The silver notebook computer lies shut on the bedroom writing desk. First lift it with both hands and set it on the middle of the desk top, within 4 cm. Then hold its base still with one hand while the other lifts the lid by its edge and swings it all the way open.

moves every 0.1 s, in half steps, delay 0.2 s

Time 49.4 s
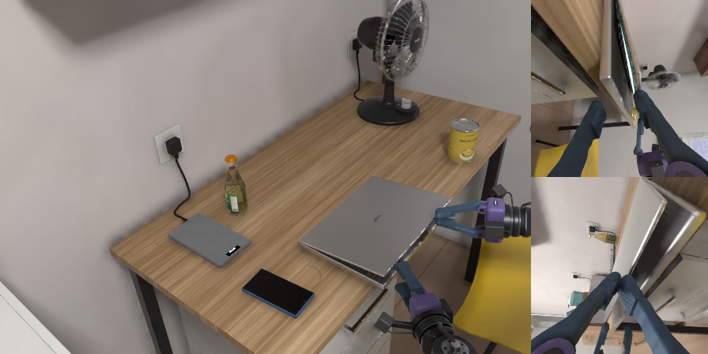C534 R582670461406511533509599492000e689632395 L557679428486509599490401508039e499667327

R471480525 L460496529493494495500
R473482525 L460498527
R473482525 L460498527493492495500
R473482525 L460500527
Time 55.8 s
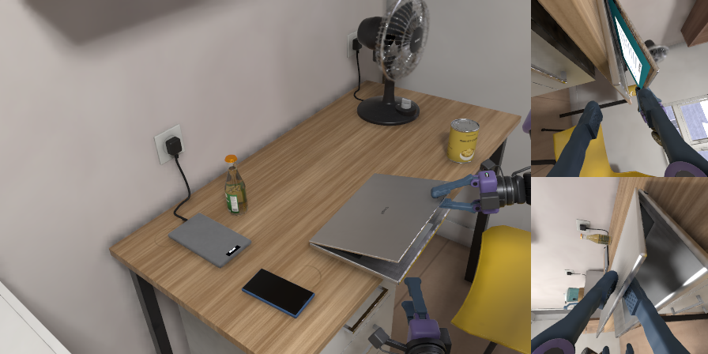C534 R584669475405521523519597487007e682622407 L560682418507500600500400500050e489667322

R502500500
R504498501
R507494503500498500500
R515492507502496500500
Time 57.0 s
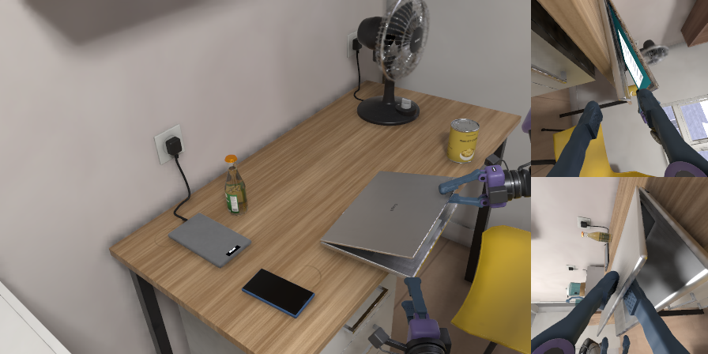C534 R590669478404521517519597488005e681621408 L560682418507500600500400500050e489667322

R504502501500500498539 L501500504
L500500510502500500500
L502500519e508492510
L503500525
R498500500 L504500531
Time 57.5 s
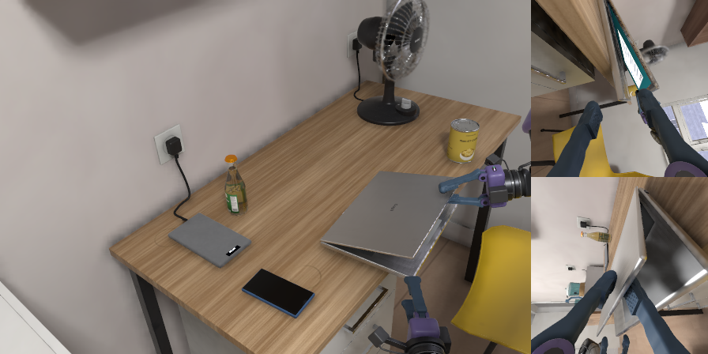C534 R590669478404521517519597488020e681621408 L560682419507500600500400500050e489667322

R496500499 L504500533
R493500497500504500500 L504500533
R487500495500506500500 L502500531
R483500495500508500500e503506493 L503500529
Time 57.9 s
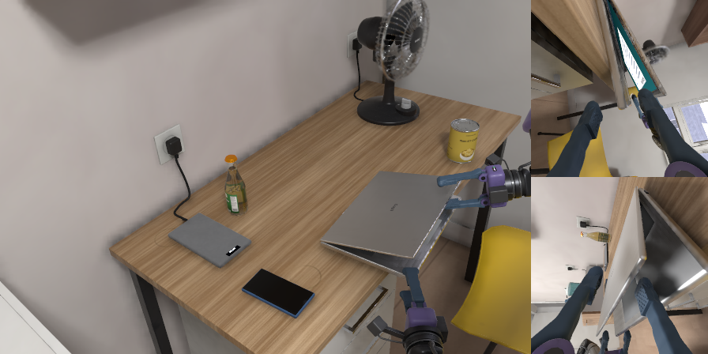C534 R590669478404521517520597488045e681621408 L561682426507499600500400499050e493665325

R483500493500508500500e504508491 L503500527
R489498496500506500500 L501498525
R493498497500504500500 L502498521
L501502515
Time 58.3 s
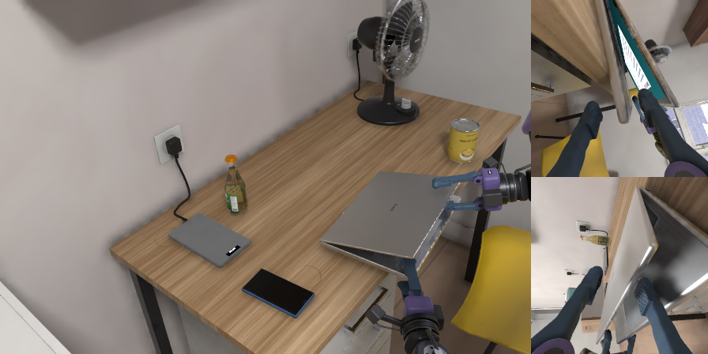C534 R586669477405521523519597487045e682622407 L561682433507499600500400499050e497664328

R498500500 L500500508
hold
hold
hold
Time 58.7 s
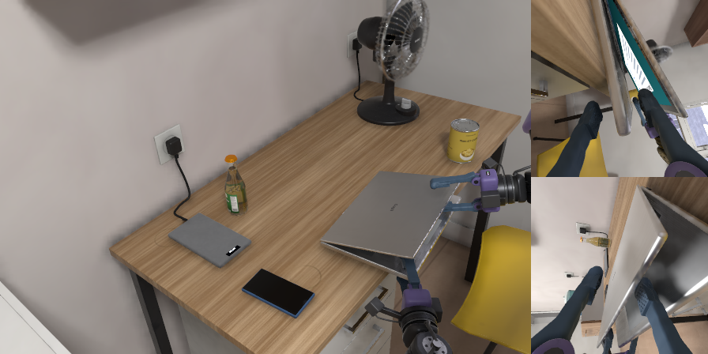C534 R585669476405521524519597487045e683622406 L561682436507499600500400499050e499664329

R500500500500500500460 L500500500500500500460
R500500500500500500460 L500500500500500500460
R500500500500500500460 L500500500500500500460
R500500500500500500460 L500500500500500500460
R500500500500500500479
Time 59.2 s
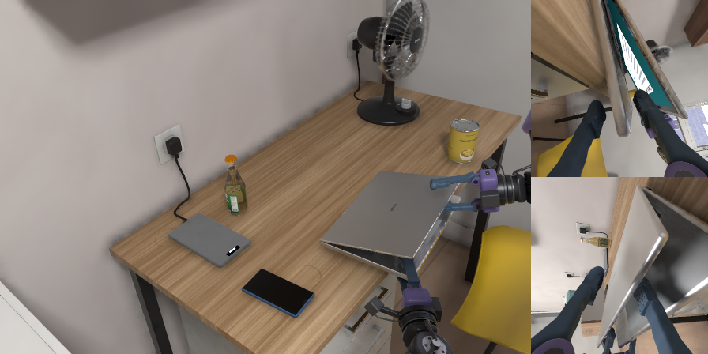C534 R585669476405521524519597487021e683622406 L561682436507499600500400499016e499664329

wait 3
R500496500
L500502498
R500498500 L500500498
L500498498
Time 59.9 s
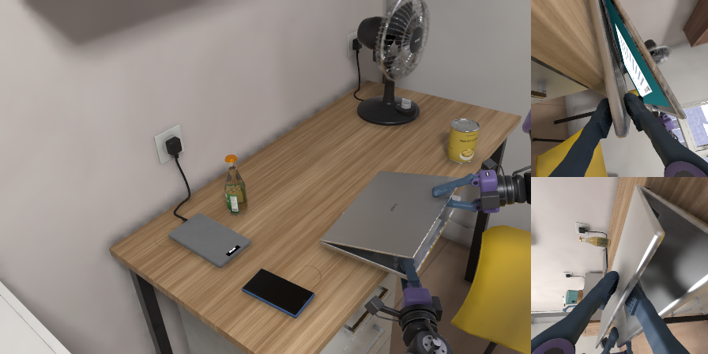C534 R585669476405522524519597487005e682622406 L561682436507499600501400499014e499663330

L500496498
hold
hold
hold
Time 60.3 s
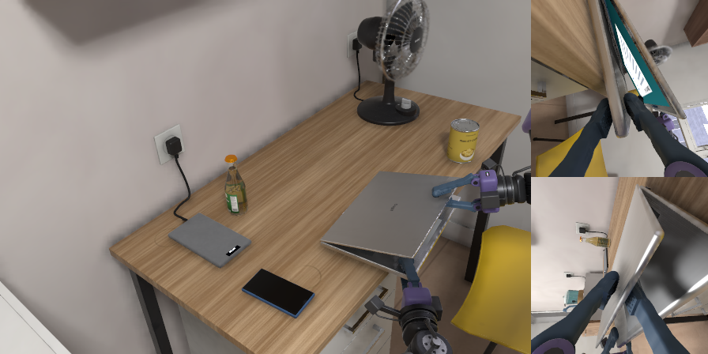C534 R585669476405521524519597487005e682622406 L561681436507500600501400499014e499663330

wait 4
R502496500502502502500 L500494498
R502492498 L500490498502500500500
R502486498503500505500 L500484498504500503500
R505478497507500507500 L500476500505500507500e495484507
R505472497507500507500 L498470500506500509500e492480509
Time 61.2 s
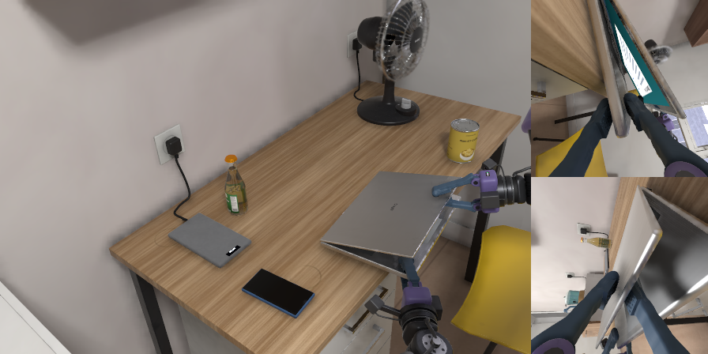C534 R585668476405520525517598487005e683622406 L561681436507499600501400499014e498663330

R507466497509498508500 L498466502507500507500e493484507
R507456497511498508500 L500462502506500509500e494482509
R504450499509498506500 L502458502506500511500
R504446501 L504452503
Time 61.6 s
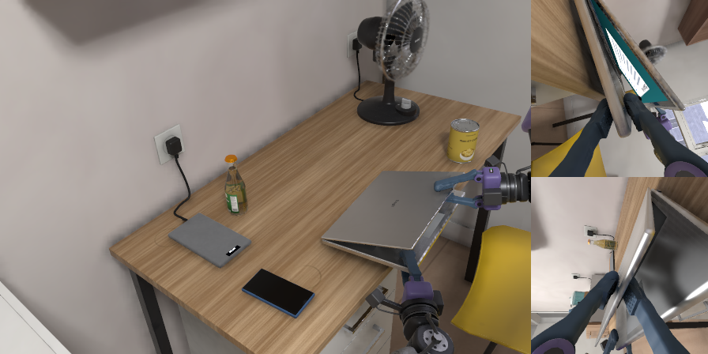C534 R586664476405515526513599489005e684623404 L561676436507497600504400496013e497660331

R506446503506498501500 L504448503
R506450501 L504452503503500507500
R504458501 L502460502
R502468500 L502472500
